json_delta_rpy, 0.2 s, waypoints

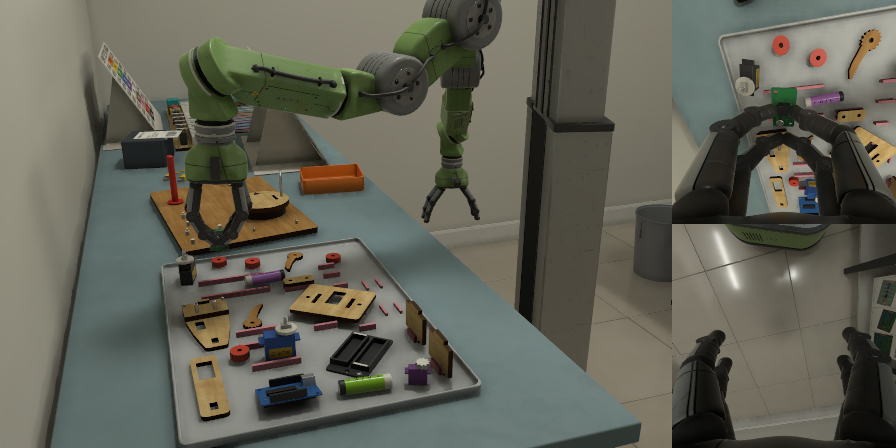R 71 -458 601, 0 0 -100, 99 13 0, 126, tips 18 -74 147, 18 74 147, -18 74 147, -18 -74 147. L 519 471 919, 5 0 -100, -98 -19 -5, 11, tips 18 12 147, 18 -16 147, -18 -6 145, -18 5 146. Base. Camera 259 1453 1314, 7 -93 -36, -100 -6 -3

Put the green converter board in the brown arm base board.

{"right": {"position": {"x": -0.3, "y": 0.1, "z": 0.0}, "rotation": {"roll": 0.0, "pitch": -0.1, "yaw": 0.0}, "thumb": {"thumb_x": 0.0, "thumb_y": 0.1, "thumb_z": 0.0}, "index": {"index_x": 0.0, "index_y": -0.1, "index_z": 0.0}, "middle": {"middle_x": 0.0, "middle_y": -0.1, "middle_z": 0.0}, "ring": {"ring_x": 0.0, "ring_y": 0.1, "ring_z": 0.0}}, "left": {"position": {"x": 7.9, "y": -18.4, "z": 15.1}, "rotation": {"roll": 0.0, "pitch": 0.1, "yaw": -1.0}, "grip": 0.00, "thumb": {"thumb_x": 0.1, "thumb_y": -14.6, "thumb_z": -6.4}, "index": {"index_x": 0.0, "index_y": 22.5, "index_z": -10.3}, "middle": {"middle_x": 0.0, "middle_y": 16.7, "middle_z": -8.7}, "ring": {"ring_x": 0.0, "ring_y": -16.6, "ring_z": -9.2}}, "base": {"forward": 0.1, "left": 0.0, "turn_left": 0.0}}
